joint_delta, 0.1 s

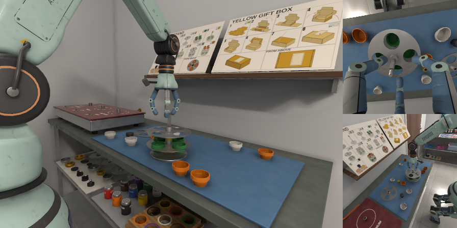R joints -7 12 105 -2 54 -44, 433 56 178, -1 0 -100, 61 79 -1, 61, tips 0 -39 147, 33 19 147, -33 19 146. Torso joints 230. Base. Camera -63 -448 291, 72 68 -17, 69 -72 2

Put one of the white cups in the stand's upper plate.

R448497502491504557501t500500500i501500500 B500500500
